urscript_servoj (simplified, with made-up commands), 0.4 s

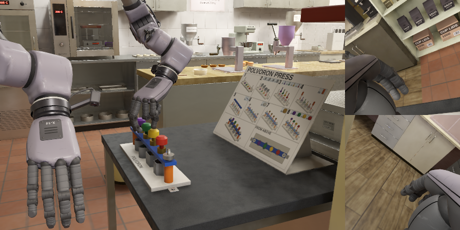R joints 39 -20 31 147 38 -152, 620 58 123, 0 0 -100, 100 0 0, 96, tips 15 -12 123, 26 105 124, 5 106 125, -16 106 122, -40 102 103. L joints -23 30 114 62 -66 -62, 299 288 137, 2 -5 -100, -42 91 -5, 45, tips 15 -16 126, 23 -76 125, 5 -76 125, -11 -40 66, -27 -38 59. Torso joints 724. Base. Camera 1143 38 397, -90 35 -25, 36 93 0
right: servoj([0.6886, -0.3455, 0.5378, 2.5624, 0.6677, -2.6514])
right: rq_move(0)
right: set_thumb([0.015, -0.012, 0.123])
right: set_index([0.026, 0.105, 0.124])
right: set_middle([0.005, 0.106, 0.125])
right: set_ring([-0.016, 0.106, 0.122])
right: set_little([-0.040, 0.102, 0.103])
left: servoj([-0.4029, 0.5258, 1.9845, 1.0837, -1.1446, -1.0813])
left: rq_move(136)
left: set_thumb([0.015, -0.016, 0.126])
left: set_index([0.023, -0.076, 0.125])
left: set_middle([0.005, -0.076, 0.125])
left: set_ring([-0.011, -0.040, 0.066])
left: set_little([-0.027, -0.038, 0.059])
set_torso([0.724])
set_base([0.000, 0.000, 0.0000])

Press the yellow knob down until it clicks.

right: servoj([0.6888, -0.3456, 0.5367, 2.5617, 0.6665, -2.6504])
left: servoj([-0.4071, 0.5412, 1.9868, 1.1092, -1.1294, -1.0852])
left: rq_move(141)
left: set_thumb([0.015, -0.018, 0.125])
left: set_middle([0.005, -0.076, 0.126])
left: set_ring([-0.012, -0.040, 0.065])
set_base([0.000, 0.000, 0.0005])
